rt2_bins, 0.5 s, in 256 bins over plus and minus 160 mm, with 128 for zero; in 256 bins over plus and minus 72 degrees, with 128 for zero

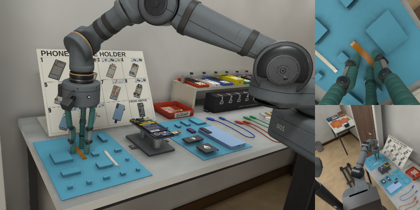R 593 -303 14, 0 0 -100, 96 28 0, 27. Base. Camera 647 439 390, -34 -89 -30, -94 32 10

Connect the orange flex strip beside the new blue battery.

0 128 128 128 128 128 128 231 128 128 128
